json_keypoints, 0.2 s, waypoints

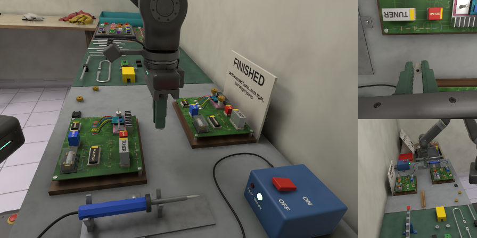R 538 87 107, 0 0 -100, -40 92 -1, 12. Base. Camera 613 -329 361, -7 86 -51, 99 12 7
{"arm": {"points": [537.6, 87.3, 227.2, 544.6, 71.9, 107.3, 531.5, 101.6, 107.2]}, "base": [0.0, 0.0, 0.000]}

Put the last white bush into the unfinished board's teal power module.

{"arm": {"points": [487.0, 103.1, 230.7, 492.6, 95.3, 110.7, 481.1, 111.6, 110.7]}, "base": [0.1, -0.2, 0.000]}
